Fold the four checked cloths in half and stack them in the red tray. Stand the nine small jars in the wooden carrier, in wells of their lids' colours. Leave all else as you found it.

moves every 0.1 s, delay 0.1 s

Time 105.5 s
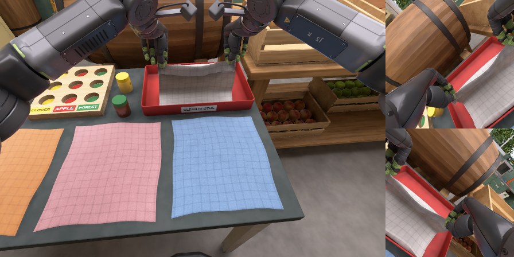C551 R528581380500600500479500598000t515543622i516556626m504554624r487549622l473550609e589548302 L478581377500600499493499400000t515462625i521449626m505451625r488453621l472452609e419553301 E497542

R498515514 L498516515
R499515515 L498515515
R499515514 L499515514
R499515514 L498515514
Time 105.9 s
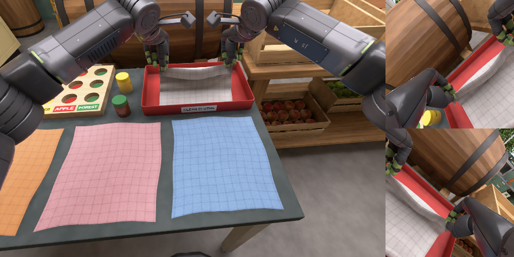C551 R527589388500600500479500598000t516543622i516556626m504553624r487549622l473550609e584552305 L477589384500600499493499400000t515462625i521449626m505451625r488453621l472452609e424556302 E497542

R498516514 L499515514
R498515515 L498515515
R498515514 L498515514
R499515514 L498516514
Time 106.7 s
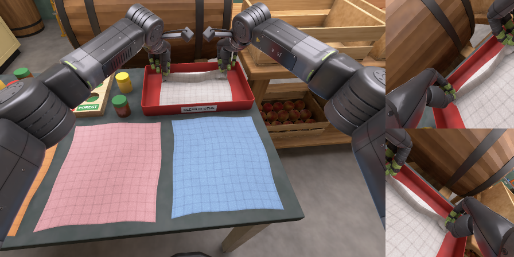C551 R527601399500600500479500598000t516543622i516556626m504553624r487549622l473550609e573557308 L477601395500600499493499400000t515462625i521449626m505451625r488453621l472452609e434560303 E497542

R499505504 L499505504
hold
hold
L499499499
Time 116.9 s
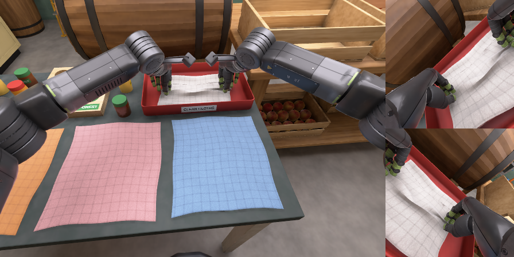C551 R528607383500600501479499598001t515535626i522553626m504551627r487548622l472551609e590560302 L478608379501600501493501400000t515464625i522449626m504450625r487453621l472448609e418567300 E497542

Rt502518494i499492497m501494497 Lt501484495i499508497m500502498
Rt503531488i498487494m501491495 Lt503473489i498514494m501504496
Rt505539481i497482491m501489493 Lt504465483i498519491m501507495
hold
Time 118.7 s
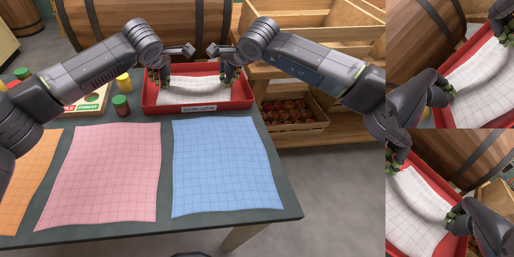C551 R528601382500600500479500598000t514538625i522551626m501551627r487546622l472549609e590557302 L478601378500600500493500400000t515460624i522449626m504450625r487453621l472451609e418563300 E497542

R499478498 L499478498
R499478498 L499478498
R500479498 L499479499
R500479499 L500479499
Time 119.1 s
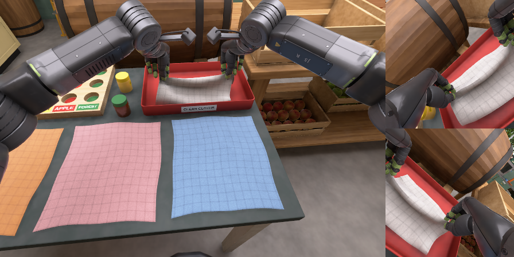C551 R528592382500600500479500598000t514538625i522551626m501552627r487546622l472549609e590553302 L478592378500600500493500400000t515460624i522449626m504450625r487453621l472451609e418558300 E497542

R500478499 L500478499
R500479498 L500478498
R500478498 L500479498
R499478498 L500478498
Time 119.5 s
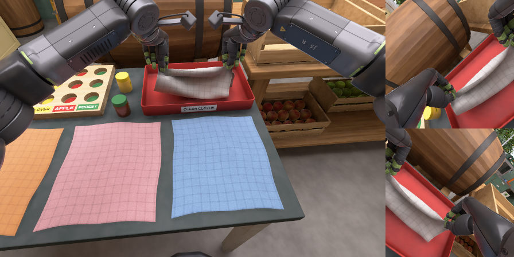C551 R528583381500600500479500598000t515541625i522552626m502549626r487546622l472549609e589548302 L478583378500600500493500400000t515460624i522449626m504450625r487453621l472451609e419553301 E497542

R499478499 L499479498
R499479499 L499479498
R500479499 L499479499
R500480498 L500480499
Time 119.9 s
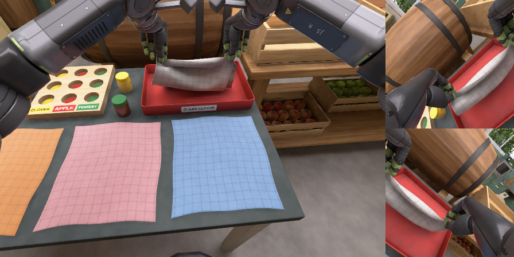C551 R528576381500600500479500598000t515541625i522552626m502549626r487546622l472549609e588545303 L478576378500600500493500400000t515460624i522449626m504450625r487453621l472451609e420550301 E497542

R500483498 L500482498
R500485498 L500486498e503490500
R500488499 L499488499
R499491499 L499491499
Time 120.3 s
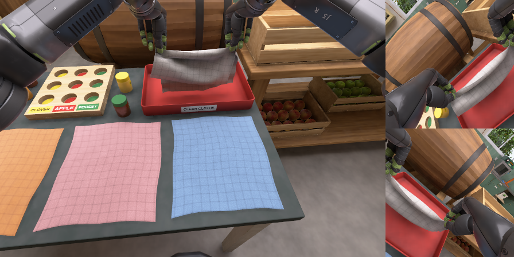C551 R528569381500600500479500598000t515541625i522552626m502549626r487546622l472549609e587542303 L478569377500600500493500400000t515460624i522449626m504450625r487453621l472451609e421546301 E497542

R499493499 L500494499
L500496499
hold
hold
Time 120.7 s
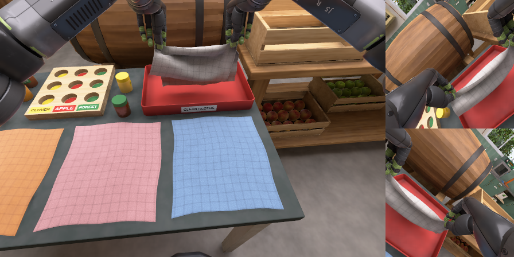C551 R528567381500600500479500598000t515541625i522552626m502549626r487546622l472549609e586541303 L478567378500600500493500400000t515460624i522449626m504450625r487453621l472451609e422544301 E497542

hold
hold
hold
hold
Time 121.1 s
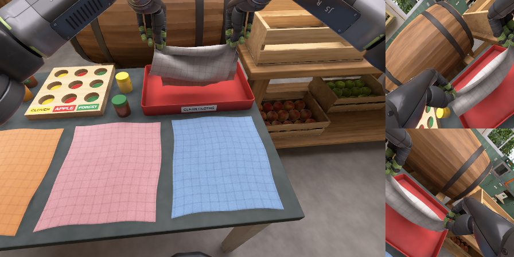C551 R528567381500600500479500598000t515541625i522552626m502549626r487546622l472549609e586541303 L478567378500600500493500400000t515460624i522449626m504450625r487453621l472451609e422544301 E497542

hold
hold
hold
hold
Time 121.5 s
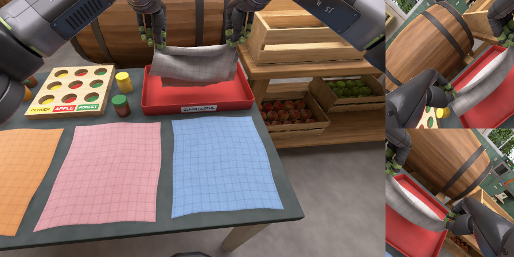C551 R528567381500600500479500598000t515541625i522552626m502549626r487546622l472549609e586541303 L478567378500600500493500400000t515460624i522449626m504450625r487453621l472451609e422544301 E497542

hold
hold
hold
hold
R500496499 L499496499
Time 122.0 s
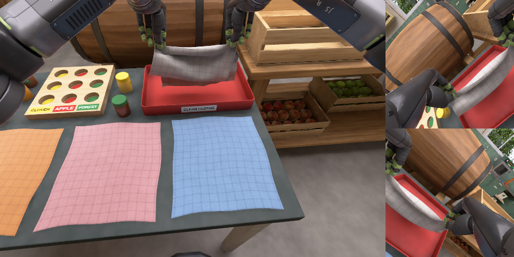C551 R528567381500600500479500598000t515541625i522552626m502549626r487546622l472549609e586541303 L478567378500600500493500400000t515460624i522449626m504450625r487453621l472451609e422544301 E497542

R501494499 L498494498
R501493498 L498493498
R501494496 L498495496
R502496484 L499496485
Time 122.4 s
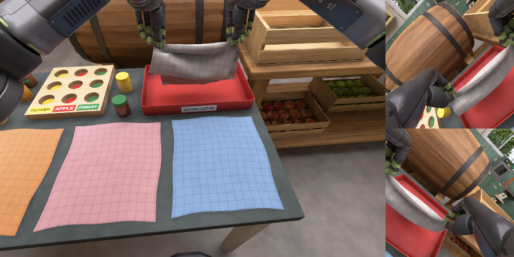C551 R528565381500600500479500598000t515541625i522552626m502549626r487546622l472549609e586540303 L477565377500600500493500400000t515460624i522449626m504450625r487453621l472451609e422544301 E497542

R502498473 L500498473
R502499472 L500499472
R501499483 L499499483
R500499507 L498499507
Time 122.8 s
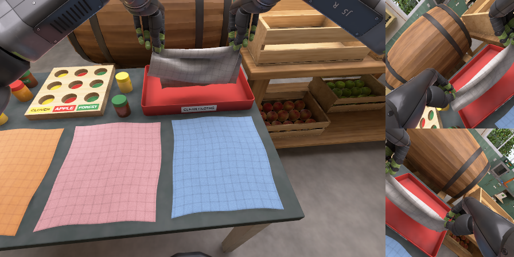C551 R529565373500600501479499598000t515541625i522552626m502549626r487546622l472549609e592540300 L478565369500600501493501400000t515460624i522449626m504450625r487453621l472451609e417545300 E497542

R499500530 L498500530
R498500542 L498500542
R499500538 L498499538
R500499508 L499497508e507496501
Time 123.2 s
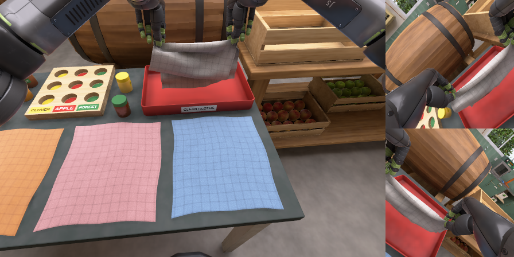C551 R528565384500600499479501598000t515541625i522552626m502549626r487546622l472549609e585540303 L477565380500600499493499400000t515460624i522449626m504450625r487453621l472451609e423544301 E497542

R501498476 L500497476e482501495
R502497459 L500497459e472504493
R502498463 L500499463
R501499489 L499500489
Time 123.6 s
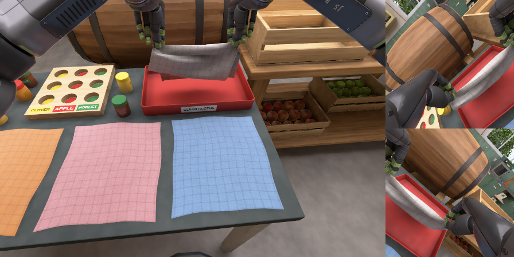C551 R529565376500600501479499598000t515541625i522552626m502549626r487546622l472549609e589540302 L477564373500600501493501400000t515460624i522449626m504450625r487453621l472451609e420543300 E497542

R500500514 L499501514
R499501522 L498501522
R499501517 L498500517
R500499507 L498498507
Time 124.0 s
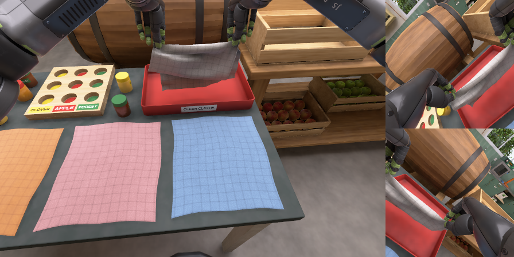C552 R529565380500600500479500598000t515541625i522552626m502549626r487546622l472549609e587540302 L477565376500600500493500400000t515460624i522449626m504450625r487453621l472451609e421543300 E497542

hold
hold
R500499500
hold
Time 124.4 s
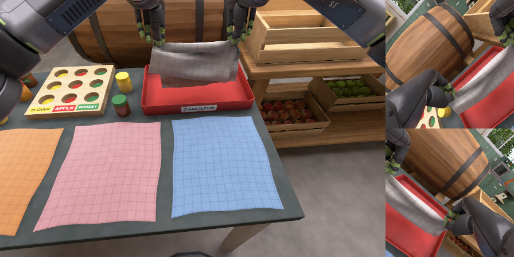C551 R529565381500600500479500598000t515541625i522552626m502549626r487546622l472549609e587540303 L477564377500600500493500400000t515460624i522449626m504450625r487453621l472451609e422543301 E497542

hold
hold
hold
hold
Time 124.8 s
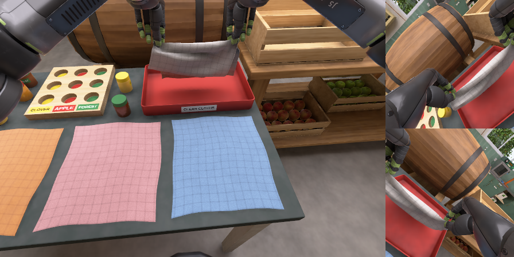C551 R528565381500600500479500598000t515541625i522552626m502549626r487546622l472549609e586540303 L477565377500600500493500400000t515460624i522449626m504450625r487453621l472451609e422543301 E497542

hold
hold
hold
hold
